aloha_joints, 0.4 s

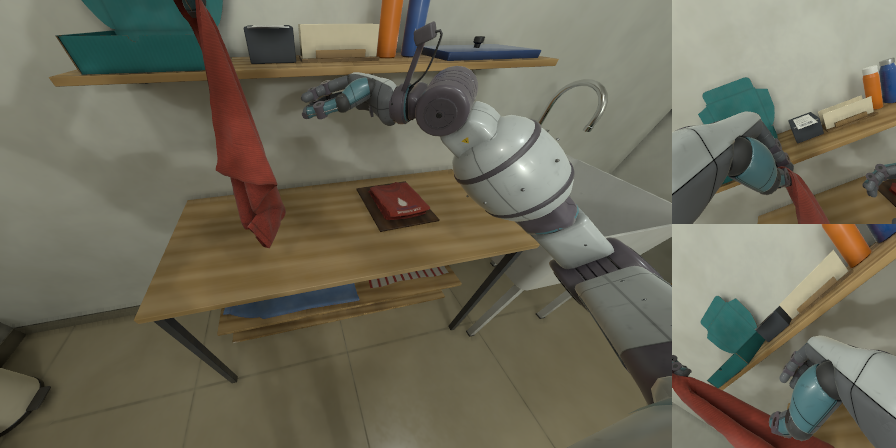R joints 72 51 -24 124 -115 48 -87, 711 -110 460, 17 96 -23, 98 -17 1, 51, tips 21 22 153, 30 93 154, 6 94 154. L joints 124 37 -52 111 59 -93 66, 723 57 616, 34 -26 -90, -94 0 -35, 0, tips 20 -49 154, 30 -64 155, 6 -62 154. Torso joints 434. Base. Camera 217 -23 593, 71 -20 -68, -27 -96 0
[2.158, 0.644, -0.905, 1.935, 1.034, -1.630, 1.143, 0.00, 0.020, -0.049, 0.154, 0.030, -0.064, 0.155, 0.006, -0.062, 0.154, 1.254, 0.888, -0.418, 2.160, -2.011, 0.838, -1.515, 0.43, 0.021, 0.022, 0.153, 0.030, 0.093, 0.154, 0.006, 0.094, 0.154, 0.434, 0.000, 0.000, 0.000]

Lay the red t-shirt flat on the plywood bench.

[2.159, 0.644, -0.905, 1.935, 1.034, -1.630, 1.143, 0.00, 0.025, -0.080, 0.140, 0.028, -0.042, 0.146, 0.007, -0.053, 0.150, 1.213, 0.918, -0.444, 2.176, -2.030, 0.846, -1.552, 0.43, 0.021, 0.022, 0.153, 0.030, 0.093, 0.154, 0.006, 0.094, 0.154, 0.434, 0.000, 0.000, 0.000]
